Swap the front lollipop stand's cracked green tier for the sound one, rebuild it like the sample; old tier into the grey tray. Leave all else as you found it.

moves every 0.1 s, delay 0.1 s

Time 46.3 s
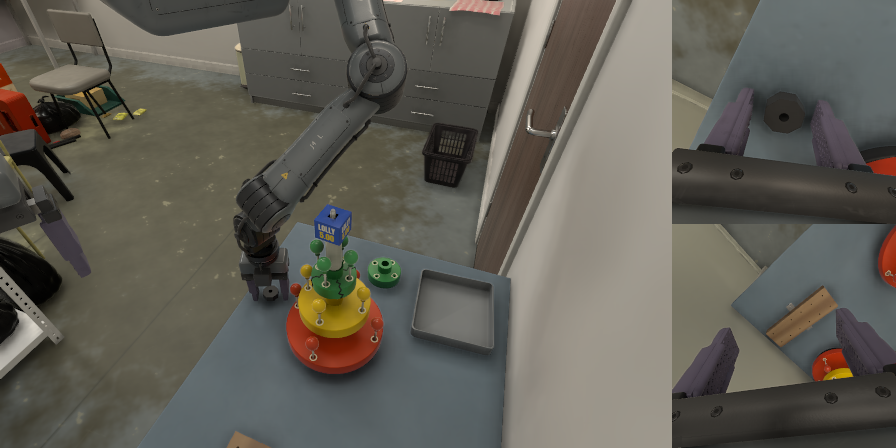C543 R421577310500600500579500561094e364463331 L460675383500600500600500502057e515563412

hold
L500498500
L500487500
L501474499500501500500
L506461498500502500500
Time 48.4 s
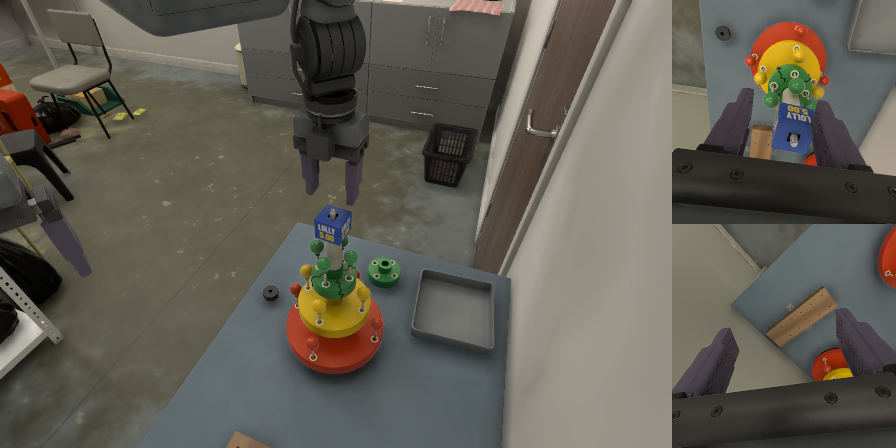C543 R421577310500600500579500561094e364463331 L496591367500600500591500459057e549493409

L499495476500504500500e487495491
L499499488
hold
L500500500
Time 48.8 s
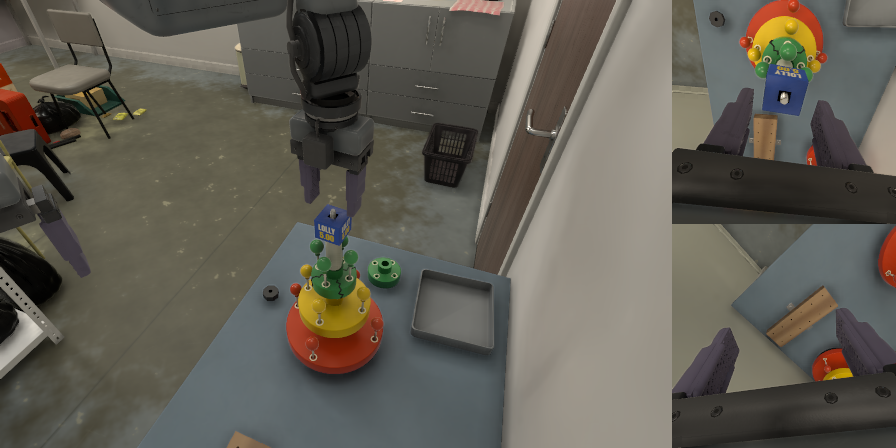C543 R421577310500600500579500561094e364463331 L496588358500600500589500455057e544489406

hold
L500501500
L500509500
L500517500
L500519500
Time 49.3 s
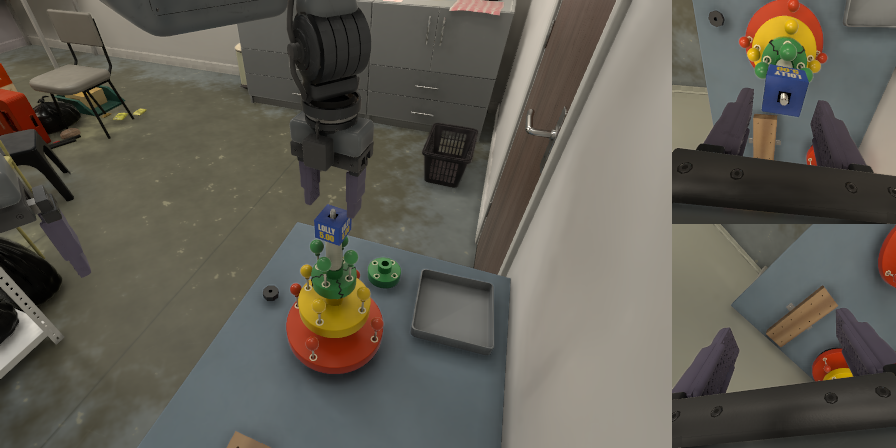C543 R421577310500600500579500561094e364463331 L496590358500600500589500455057e544490405

L500517501
L500513500
L500510500
L500505500
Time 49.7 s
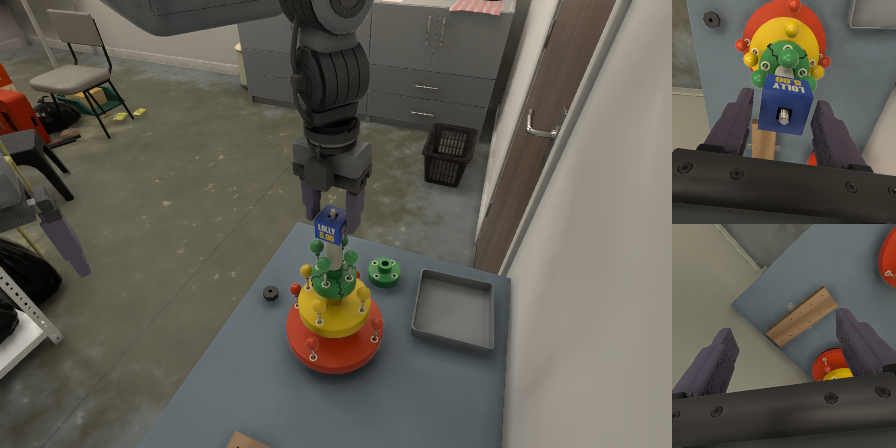C543 R421577310500600500579500561094e364463331 L496597358500600500589500455057e543495404

hold
hold
L500500500500500500478
hold
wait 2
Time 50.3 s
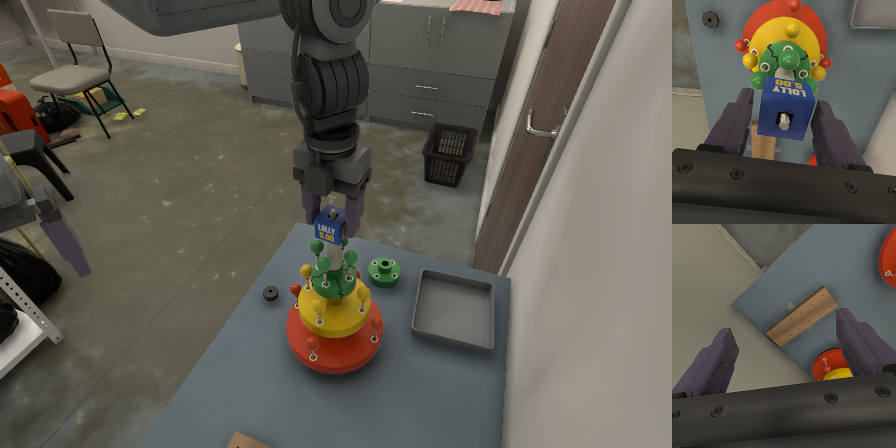C543 R421577310500600500579500561094e364463331 L496599358500600500589500455057e543496404

hold
hold
hold
hold
L500493500
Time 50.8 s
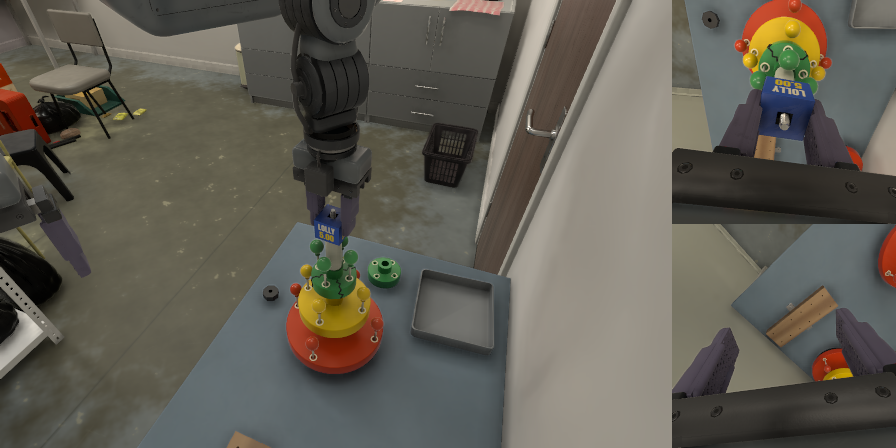C543 R421577310500600500579500561094e364463331 L496599358500600500589500455041e543496404

L500480500
L500468500
L500461500e501474507
L498465504500502500500e500476507
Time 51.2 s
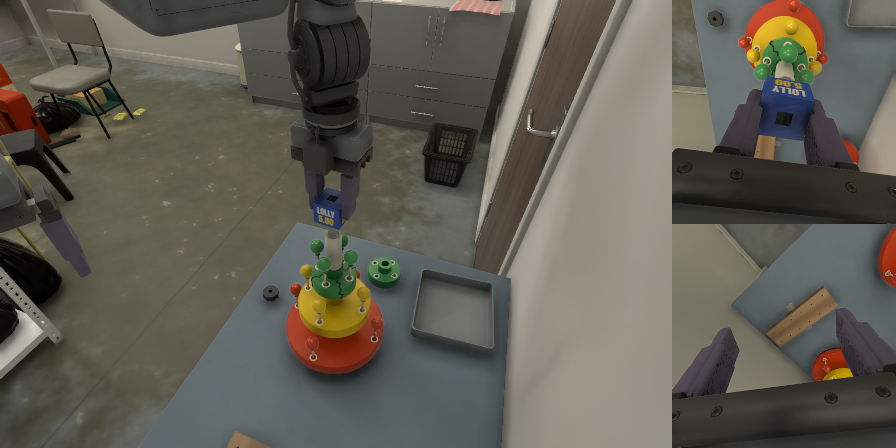C543 R421577310500600500579500561094e364463331 L496588358500600500589500455041e544491405

L494478511500504500500e501485506
L489494521500507500500e503494505
L484507531500511500500e503501502
L481517537500514500500e502507499
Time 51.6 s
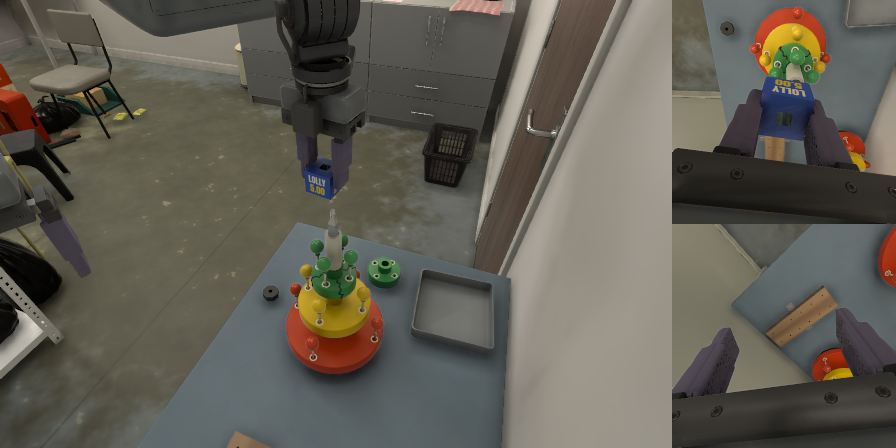C543 R421577310500600500579500561094e364463331 L491582367500600499584499445041e545484408

L479525540501516500500e501512496
L480532540501517500500e496517492
L482537535500517500500
L485542529500518500500
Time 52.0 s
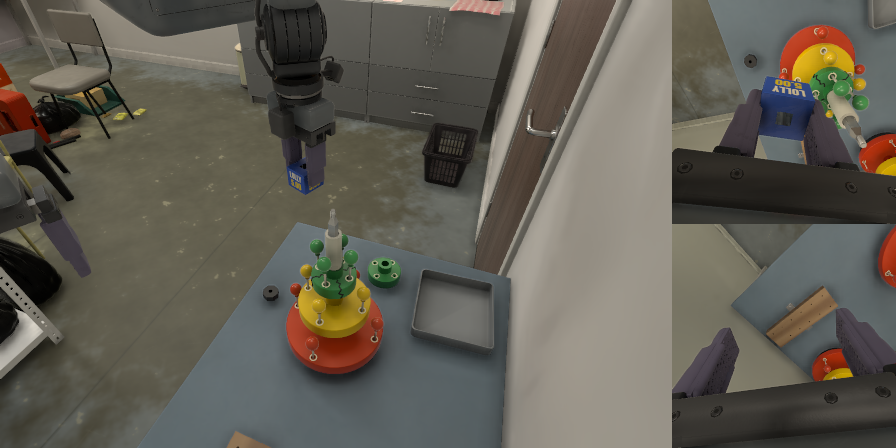C543 R421577310500600500579500561094e364463331 L483595383501600500567500426041e544492405

L488547523500517501500
L490551518500517501500e489535489
L492552515500517500500e487534489
L493551514500516500500e486535492
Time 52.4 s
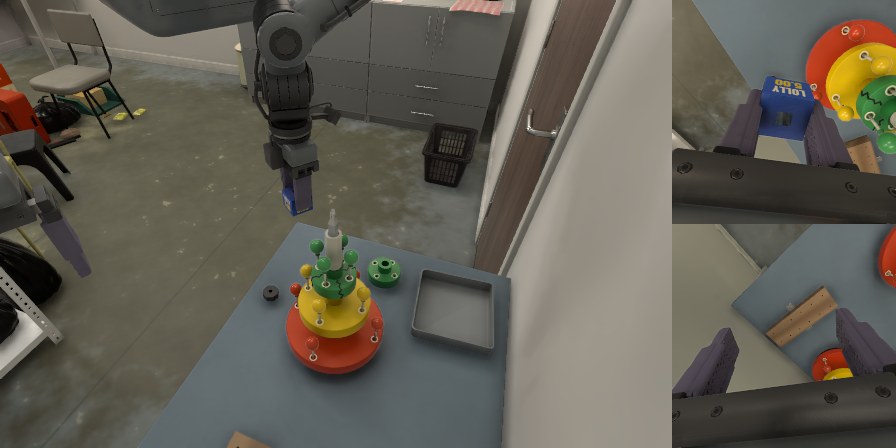C543 R421577310500600500579500561094e364463331 L479615391500600500548500412041e541503401

L493552514500516500500e486537494
L493552513500516500500e491544500
L492552514500516500500e498556510
L494551514499515500500e502560519
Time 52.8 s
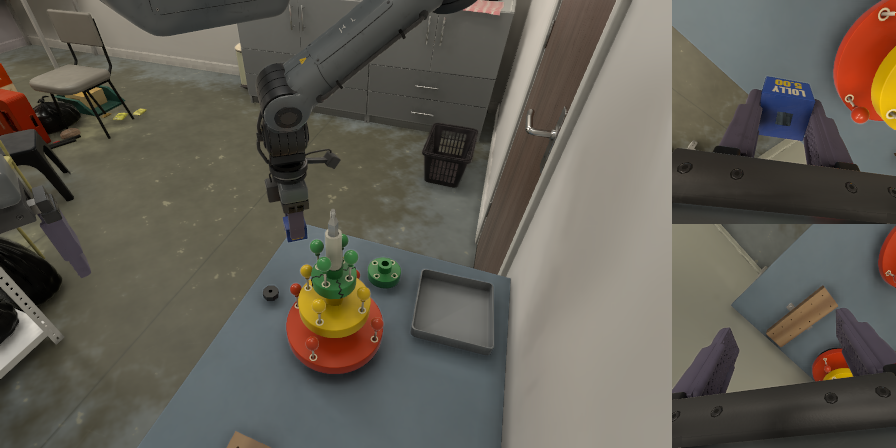C543 R421577310500600500579500561094e364463331 L475641398500600501522501402041e535528400

L494550512499514500500e502559525
L495547509500511500500e500553527
L497543506500506500500e498544526
L500535503499503500500e498534523
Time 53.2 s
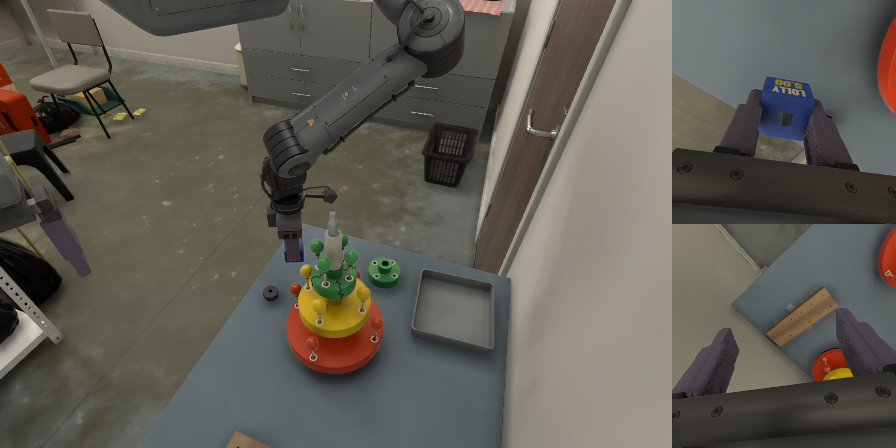C543 R421577310500600500579500561094e364463331 L473660402500600501506501400041e535546409

L500526501e498523517
L500518500e497514510
L500512499500500500500e498510507
L501507499e499507506
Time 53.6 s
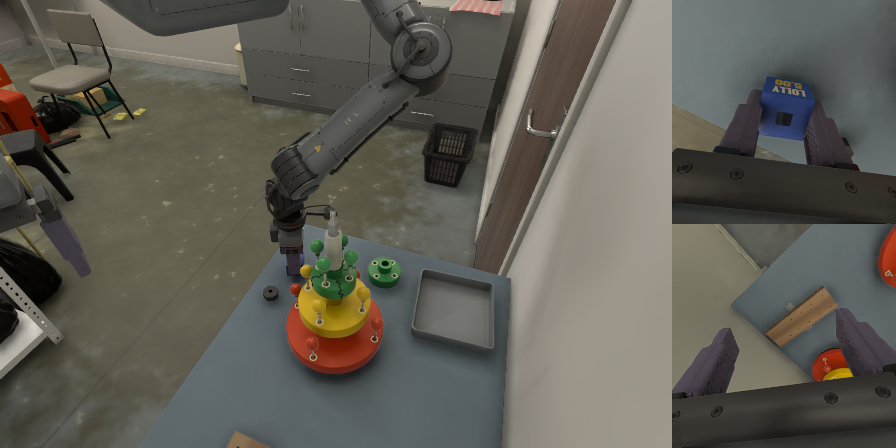C543 R421577310500600500579500561094e364463331 L473671403500600500504500400041e533559417

L500503500
hold
hold
L500500500500500500512
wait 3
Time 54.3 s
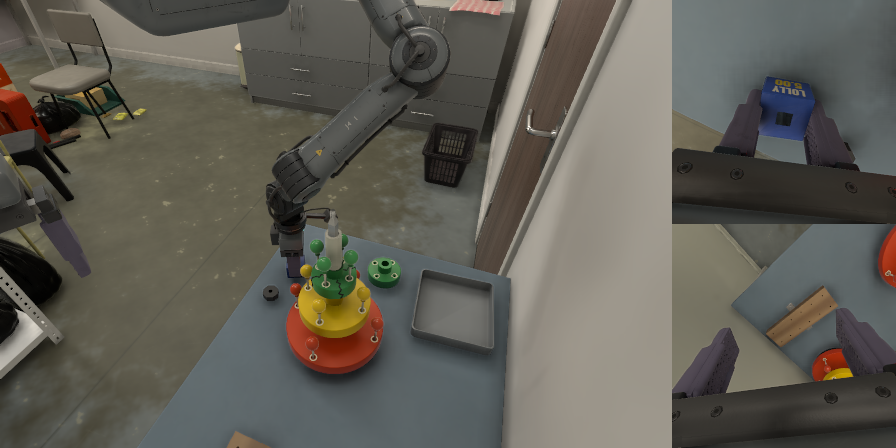C543 R421577310500600500579500561094e364463331 L473672403500600500504500400041e533560418

hold
hold
L500493500
L500482500
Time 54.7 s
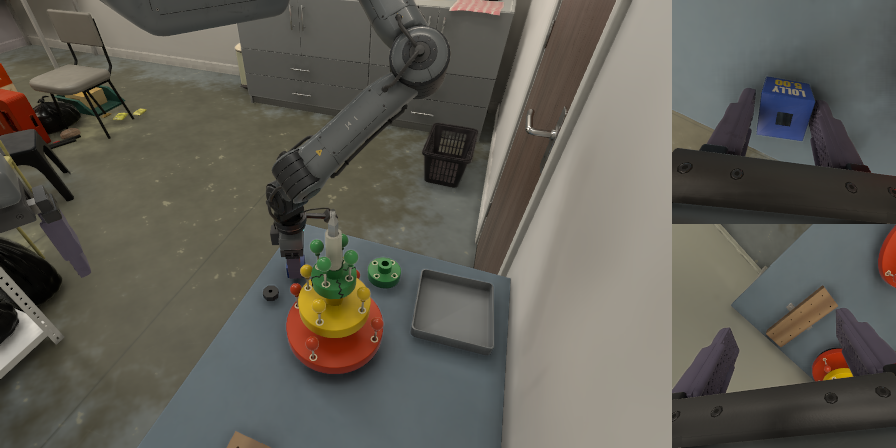C543 R421577310500600500579500561094e364463331 L473672403500600500504500400053e533560418

L501470497500501500500
L502460492500503500500
L504456485500507500500e510473485
L507457478500511500500e508468482
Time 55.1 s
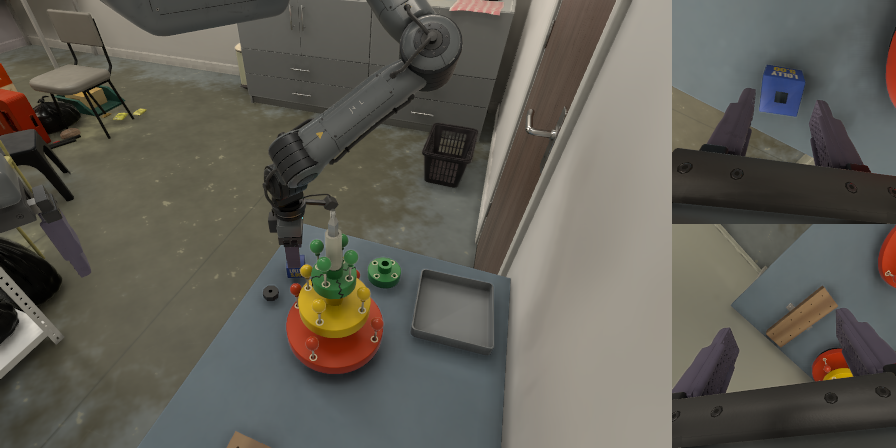C543 R421577310500600500579500561094e364463331 L473660401500600500502500400053e537554416

L508457473500513500500
L508457472500513500500
L508457471500513500500
L508457471501513500500
